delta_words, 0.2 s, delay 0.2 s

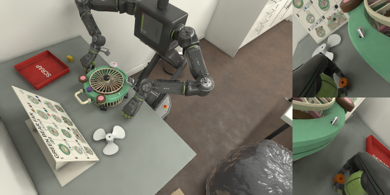R -261 947 901, 0 100 1, -67 1 -74, 8, tips 15 32 124, 15 65 125, 6 45 62, -10 43 56, -22 42 50. L 8 945 583, -1 100 1, 68 0 74, 9, tips 14 -29 124, 16 -62 125, 7 -45 62, -10 -42 56, -22 -41 51. Base. Camera 962, 9 79 60, 99 -12 0

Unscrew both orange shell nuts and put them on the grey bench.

R up 1 tipaway 0 open 7t500495500i500506500m500500500r500500500l500500500 L up 2 tipaway 0 open 8t500506500i500494500m500500500r500501500l501501501
